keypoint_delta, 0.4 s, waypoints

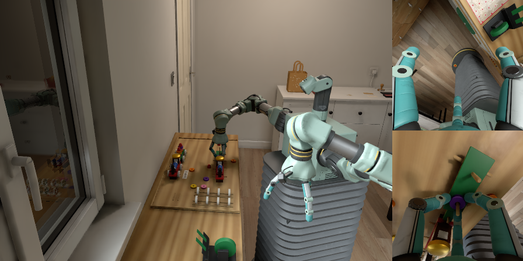R 137 858 1654, 0 100 0, 99 0 -16, 31, tips 0 -23 146, 20 11 146, -21 12 146. L 297 566 795, 0 100 0, -96 0 29, 142, tips 0 82 147, 71 -41 147, -71 -41 147. Base. Camera 1697, 0 39 92, 100 0 0

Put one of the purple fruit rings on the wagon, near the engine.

R500497500489501502511501499t500495500i506504500m496502500 L500500500 B500500500
